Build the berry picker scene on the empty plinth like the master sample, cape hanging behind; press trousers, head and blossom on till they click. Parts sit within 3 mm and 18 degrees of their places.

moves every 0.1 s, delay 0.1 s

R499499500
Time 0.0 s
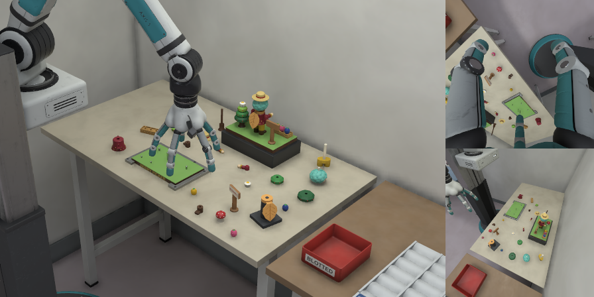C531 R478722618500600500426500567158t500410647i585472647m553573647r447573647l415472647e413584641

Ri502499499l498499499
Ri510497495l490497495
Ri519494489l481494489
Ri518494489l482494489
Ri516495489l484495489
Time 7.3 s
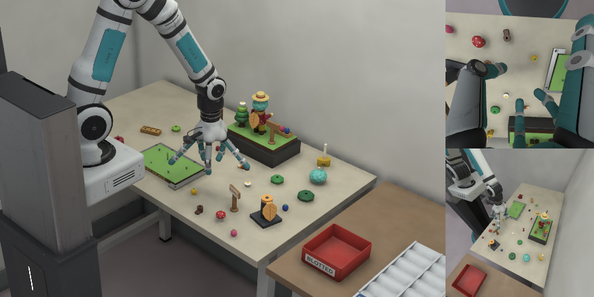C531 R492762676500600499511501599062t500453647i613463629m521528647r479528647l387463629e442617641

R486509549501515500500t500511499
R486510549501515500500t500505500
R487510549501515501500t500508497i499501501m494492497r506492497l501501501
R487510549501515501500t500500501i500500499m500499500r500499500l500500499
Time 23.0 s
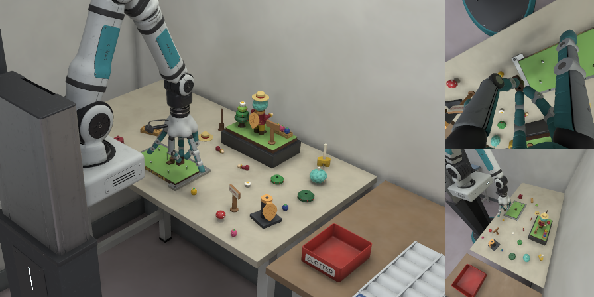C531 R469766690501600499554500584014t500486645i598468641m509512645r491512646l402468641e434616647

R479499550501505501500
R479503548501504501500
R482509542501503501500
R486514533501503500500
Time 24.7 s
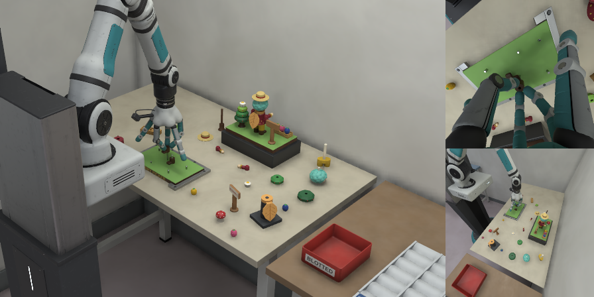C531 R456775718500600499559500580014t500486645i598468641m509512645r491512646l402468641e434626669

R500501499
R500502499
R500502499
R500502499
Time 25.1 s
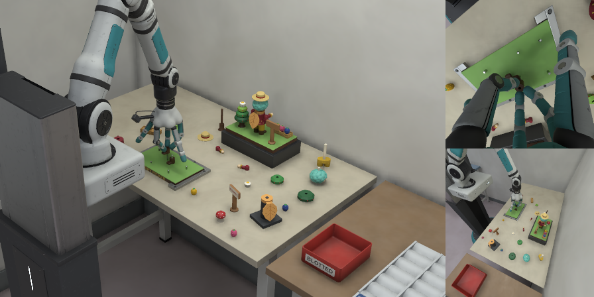C531 R456776718500600499559500580014t500486645i598468641m509512645r491512646l402468641e434626669

R500503498
R500504498
R500504499
R500504499
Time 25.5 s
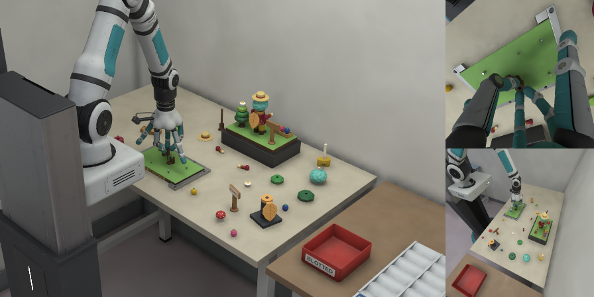C531 R456777718500600499559500580014t500486645i598468641m509512645r491512645l402468641e434627670

R500504499
R500504499
R500504499
R500504498
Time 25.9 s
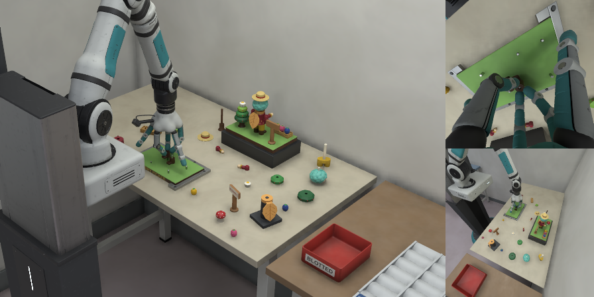C531 R456780718500600499559500580014t500486645i598468641m509512645r491512646l402468641e435629672

R500503498
R500503499
R500504499
R500503499
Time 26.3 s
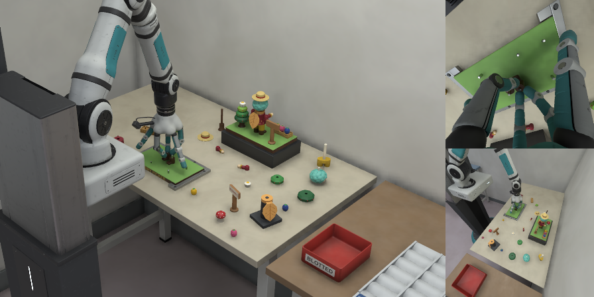C531 R456782718500600499559500580014t500486645i598468641m509512645r491512646l402468641e436630673

hold
hold
hold
R500500499t500503498m498497498r502497498
Rt500499500i501500500m500499500r500499500l499500500
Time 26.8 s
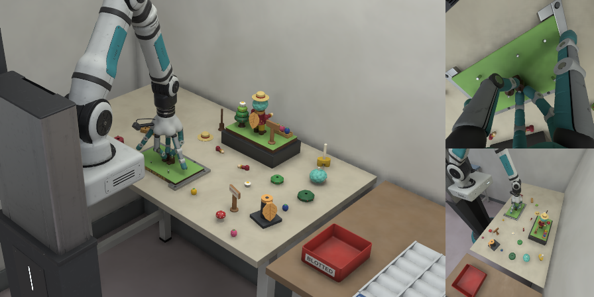C531 R456783718500600500559500580014t500486645i598468641m509512645r491512646l402468641e436630674

Rm500501500r500501500
Rm501501500r500501500
Rt500500499r499501500
R500498498t500499500i499500501m501501500r499501500l501500501
R500491498t500495500i500500501m503504500r497504500l500500501
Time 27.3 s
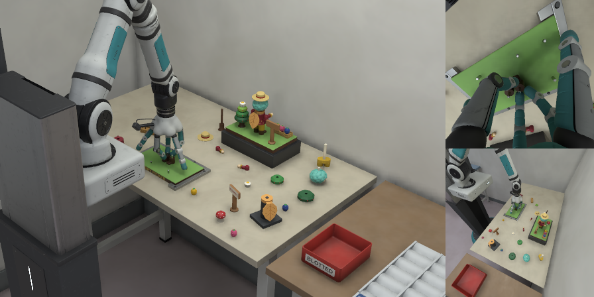C531 R456783718500600499559500580017t500484645i598468641m510513646r490513646l402468641e436630674

R500482499t500491501i507497495m505507500r495507500l493497495
R498472504500499500500t500488501i510497492m507510501r493510501l490497492
R495468511500498500500t500487501i508497494m508511501r492511501l492497494
R491476526500497500500t500488501i506498495m508511501r492511501l494498495
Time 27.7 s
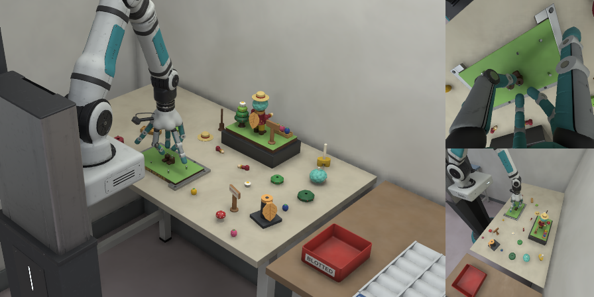C531 R456775719500600500559500581033t500475646i603466638m514519646r486520646l397466638e434626670

R486488541500495500500t500491500i506498494l494498494
R484497547500494500500
R484502547500494500500i504499496l496499496
R484505547501494501500
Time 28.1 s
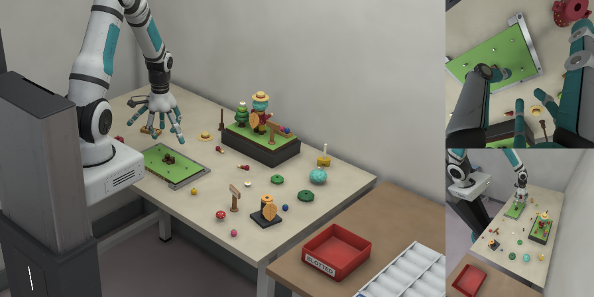C531 R450769735500600499553500585058t500463647i610464631m522530647r478530647l390464631e429628674

R483507547501494501500
R483509546501494500500
R484511544501494500500
R487514539501495500500
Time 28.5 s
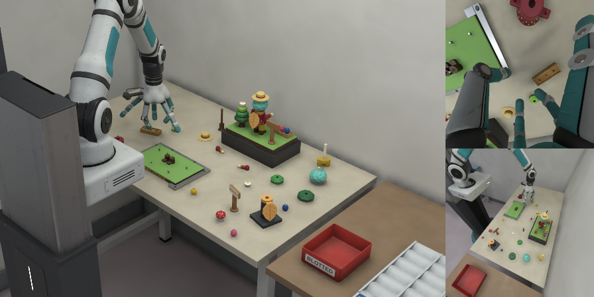C531 R442773757500600499545501589060t500462646i612464629m522530647r478530647l388464629e427638686

R489516531501496500500
R493517518501497500500
R497516507
R500510501
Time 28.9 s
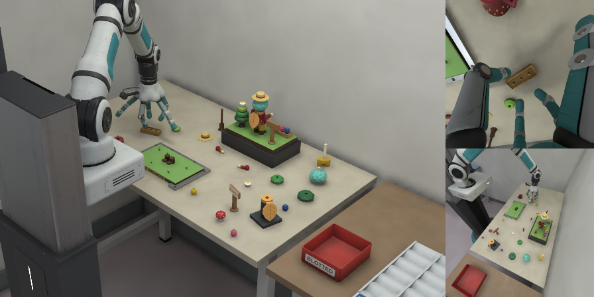C531 R437780771500600499539501592060t500462646i612464629m522530647r478530647l388464629e425650695

hold
hold
hold
hold
R500506499t500501500m498498499r502498499
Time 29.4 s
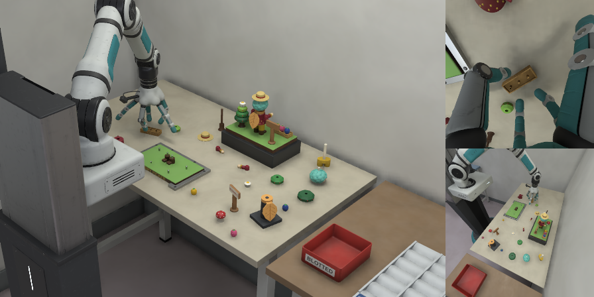C531 R437783772500600500539500592060t500462646i612464629m522530647r478530647l388464629e425651697

R500513499t500505500m496495499r504495499
R500513499t500508500m495493500r505492500
R501509499t500510500m494491500r506491500
R500505498t500511500m493491500r507491500
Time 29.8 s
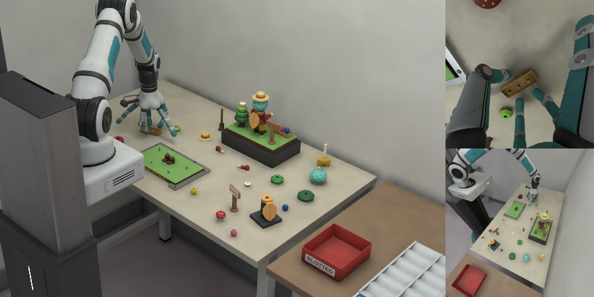C531 R437787772500600500539500592050t500467646i612464629m519526646r481526646l388464629e425654698

R500501498t500511500m494492500r503496500
Rt500505500m497496500r503496500
Rt500501500
Rt500503498i499500501m498497498r503496498l501500501
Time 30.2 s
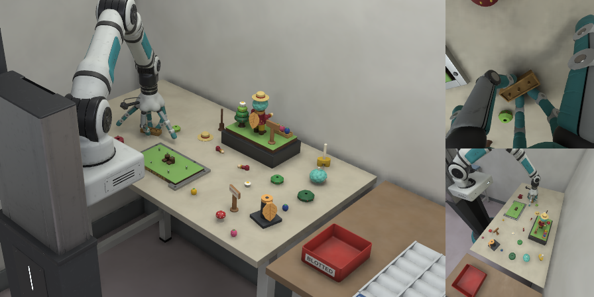C531 R437789772500600500539500592030t500477647i612464629m513519647r486519647l388464629e425655699

Rt500508496i496501503m496494497r504494497l504501503
Rt500510495i494502505m495492496r505493496l506502505
Ri494502505m496493496r504494496l506502505
Rt500510495i494502505m496492496r504493496l506502505
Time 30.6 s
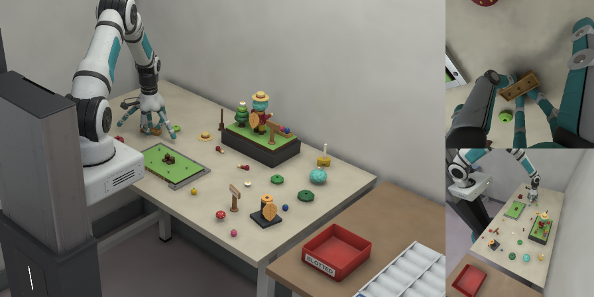C531 R437789772500600500539500592027t500478646i609465632m512518646r488518646l391465632e425655699

Ri494502505r503493497l506502505
Ri494502504l506502504
Ri494502504l506502504
R500497499i493502504m497493497l506502504
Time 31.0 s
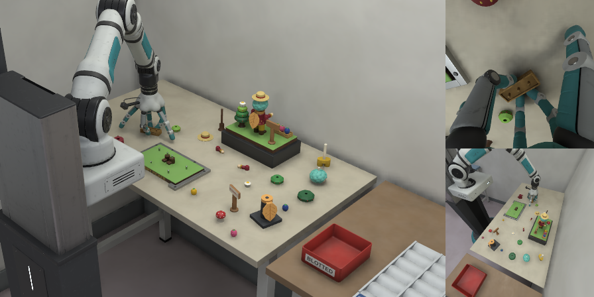C531 R437789772500600500539500592027t500478646i602467638m512517646r488518646l398467638e425655699

R500489499i493502504l507502504
R500481498500498500500i493502504r502493497l507502504
R500474492500491500500i495502503m497492496l507502504
R500471486500482500500i495502503l505502503
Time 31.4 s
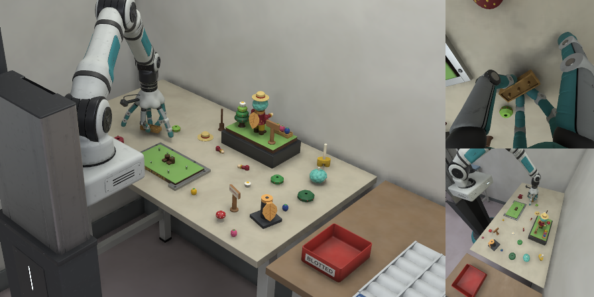C531 R437785772500600500538500593027t500478646i594469642m512517646r488517646l406469642e425653697

R500472481500475500500
R500477478500470500500
R500483478500468500500
R500489478500469500500
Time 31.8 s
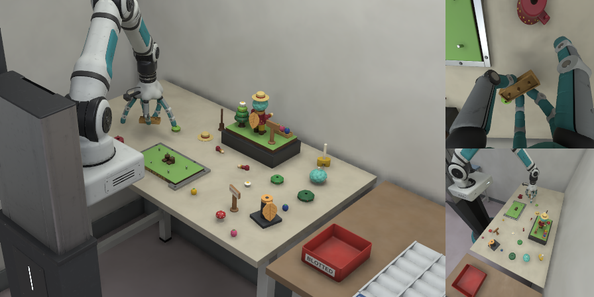C531 R437774764500600500503500600027t500478646i590471645m512517646r488517646l410471645e424642690

R500493477499469500500m498492497
R500496477499468500500
R500497478500468500500
R500498478500469500500
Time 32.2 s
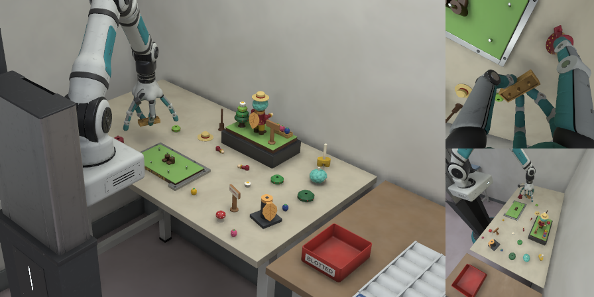C531 R437770755500600500455500589027t500478646i589471645m512517646r488517646l411471645e424635684

R501499478500469500500
R501499477499469500500
R500499477499469500500
R500500478500469500500m498491496r501492497
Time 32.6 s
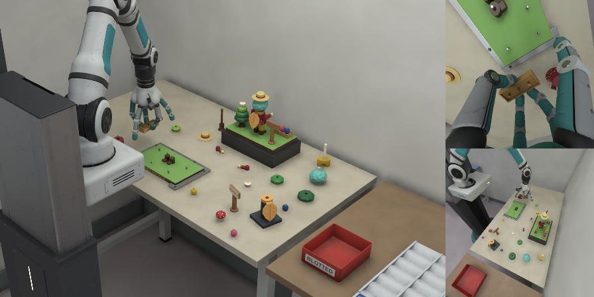C531 R438770745500600500419500558027t500478646i589471645m512517646r488517646l411471645e424631679

R500501478500469500500
R500501477500468500500
R500501477500468500500
R500502478500469500500
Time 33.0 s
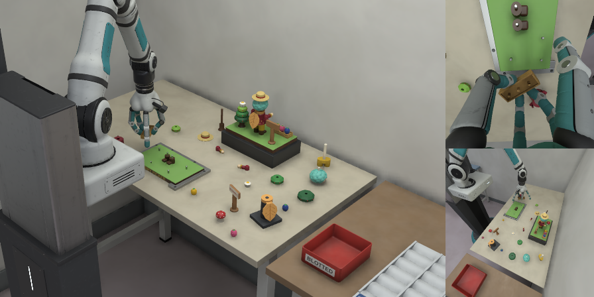C531 R438771735500600500401500513027t500478646i589471645m512517646r487517646l411471645e424628674

R500503478500469500500
R500504477500469500500
R500505478500469500500
R500506478500469500500
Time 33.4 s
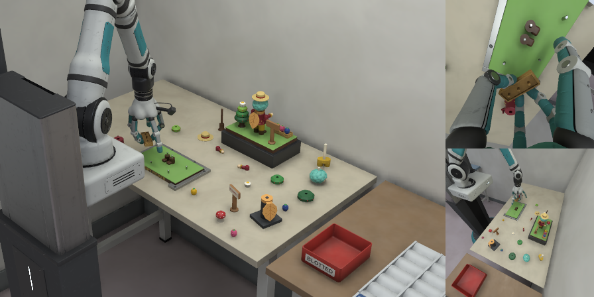C531 R438773726500600500406500466027t500478646i589471645m512517646r487517646l411471645e424625671

R500508481500473500500
R500512484500479500500
R500515490500487500500
R500514496
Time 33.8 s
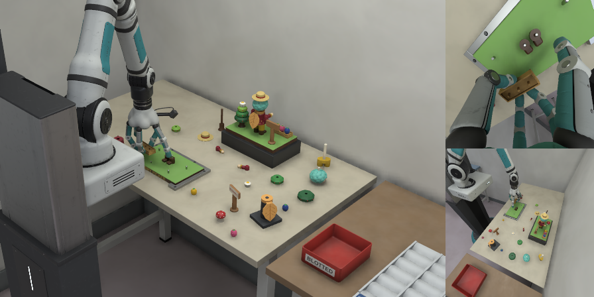C531 R438777718500600500428500431027t500478646i589471645m512517646r487517646l411471645e425625670

R500508499
R500502499500500500500
hold
hold
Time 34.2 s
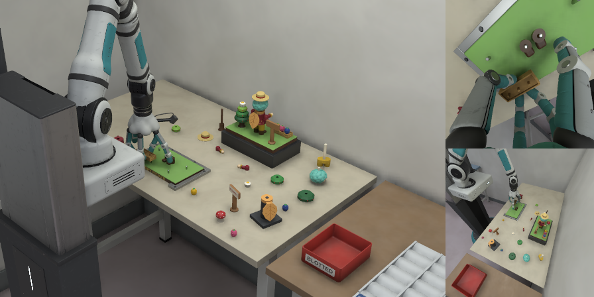C531 R438781717500600500431500428027t500478646i589471645m512517646r487517646l411471645e426627673

hold
R501499498
R501500497
R501501498
R500503499m499491496
R500503499
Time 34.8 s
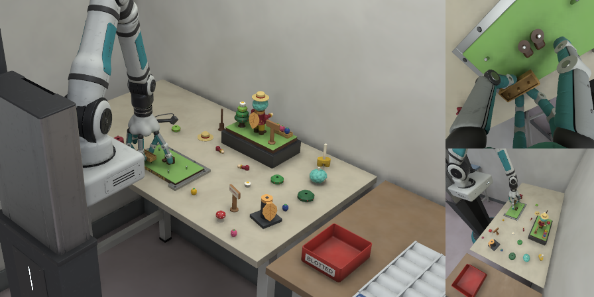C531 R438782717500600500431500428027t500478646i589471645m512517646r487517646l411471645e426627674

R500502499
R500501499
R500502498
R500502498
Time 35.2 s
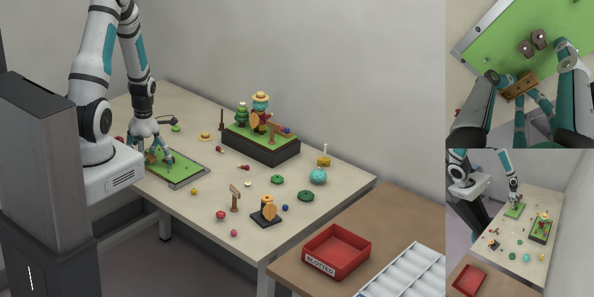C531 R438783717500600500431500428027t500477646i589471645m513516646r488517646l411471645e427628675

R500502499
R500502499
R500502499
hold
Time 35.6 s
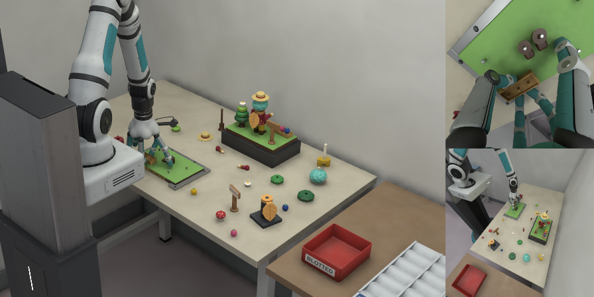C531 R438785717500600500431500428027t500477646i589471645m513516646r488517646l411471645e427629676

hold
hold
Rt500506498m499496499r500496499
R500500499t500501500m500499500r500499500
Rt500499500m500501500r500501500
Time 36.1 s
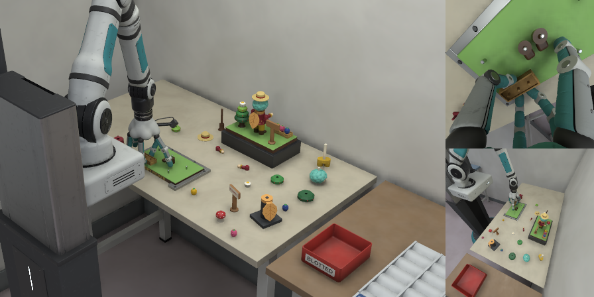C531 R438785717500600500431500428027t500477647i589471645m513517646r487517646l411471645e427629676

Rm501500500r499501500
Rt500499499m501500499
Rt500499500m501501500r499501500
R500496498t500496500m503503500r497503500
R500491498t500496500
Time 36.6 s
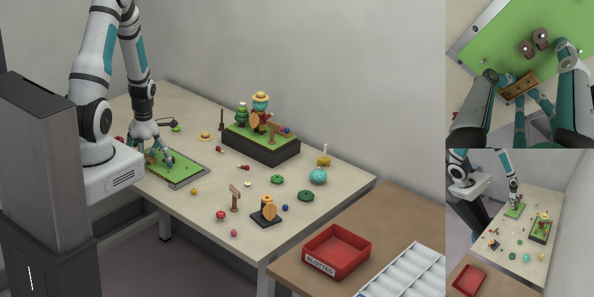C531 R438785717500600500431500428031t500475646i589471645m514518646r487519646l411471645e427630676

R500486499t500498500i504499498l496499498
R500484499i513496493m501502500l487496492
R500489499i513496492l484495490
Ri513496491r500501500
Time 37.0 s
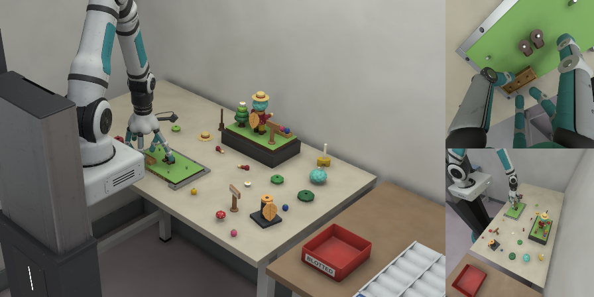C531 R438779717500600500431500428038t500472647i597469641m516521647r484521647l403469641e426626672

Ri512496491l490496492
Ri509497493l492497493
R501497498t500499500i506498495m501502500r499502500l493498494
R503488496500503500500t500496500i502499498m503504500r497504500
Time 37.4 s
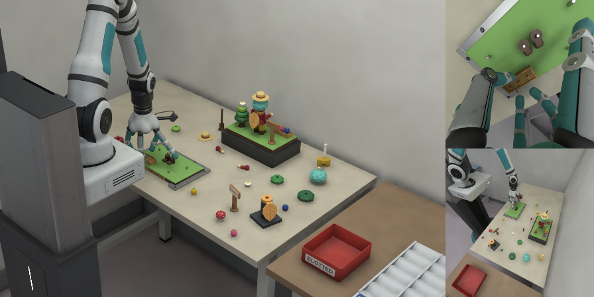C531 R438779717500600500431500428039t500472647i611464631m516522647r484522647l390464632e426626672

R506479493500509500500i503499497
R513477487500518500500t500497500
R519480483500526500500
R523485479500530500500
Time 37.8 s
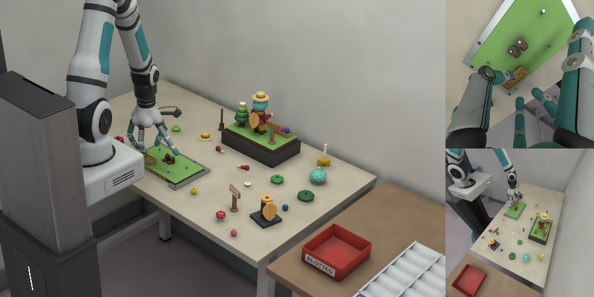C531 R442771713500600500418500443048t500468647i611464631m519525647r482526647l388464629e426622664

R524489478500532500500
R524492478500533500500
R524493478500533499500
R524493478499533499500
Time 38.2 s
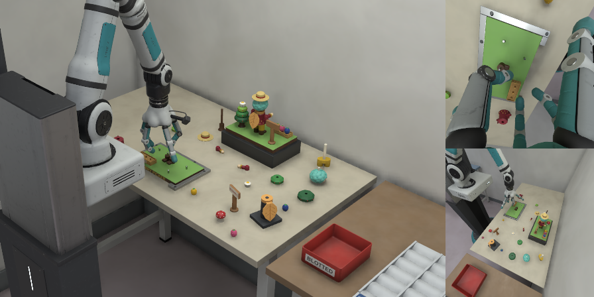C531 R453767704500600500400500490048t500468647i611464631m519526647r481526647l387464629e429618656

R524493478499533500500i503499497
R524494478500533500500
R525495478500532499500
R525495478500532499500i502499498
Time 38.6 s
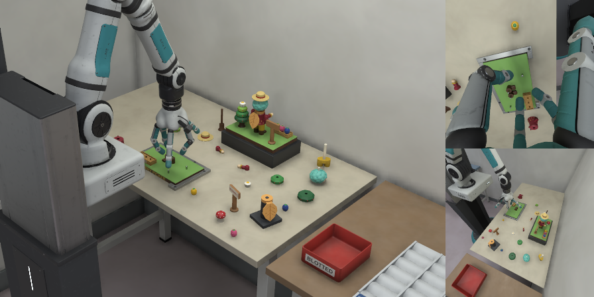C531 R464764695500600500409500540048t500468647i612464630m519526647r481526647l387464629e431616650

R524495478500533500500
R524495478500533500500
R524496478499532500500
R524496478499532500500
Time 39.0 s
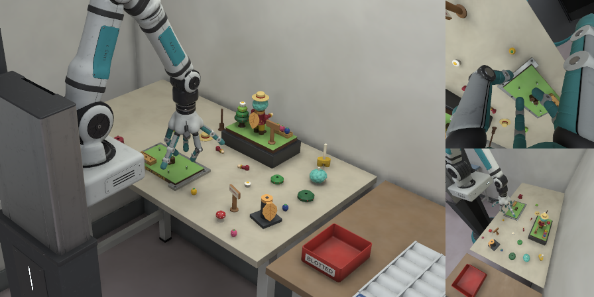C531 R475762685500600500440500580048t500468647i613463629m519526647r481526647l387464629e434616645

R524497478500533499500
R524497478500533499500i499500500
R524497478500533500500
R524498478500533500500i500500499
